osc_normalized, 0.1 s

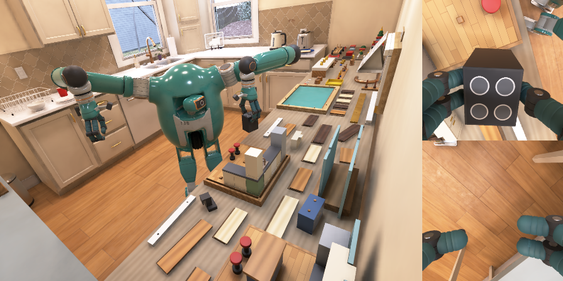R 403 -362 278, 0 0 -100, 100 2 0, 43, tips 0 -31 130, 12 29 131, -12 29 131. L 309 258 193, 0 0 -100, -94 -35 0, 43, tips 0 30 145, 12 -31 146, -12 -30 147. Base. Camera 1206 -22 639, -86 8 -51, 17 98 -13

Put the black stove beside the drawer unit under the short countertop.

[0.000, 0.000, 0.000, 0.000, 0.000, 0.000, 0.32, 0.000, 0.000, 0.000, 0.000, 0.000, 0.000, 0.000, 0.000, 0.000, 0.042, -0.163, 0.001, 0.000, -0.004, -0.251, 0.56, 0.000, 0.000, 0.000, 0.000, 0.000, 0.000, 0.000, 0.000, 0.000, 0.000, 0.000, 0.000]
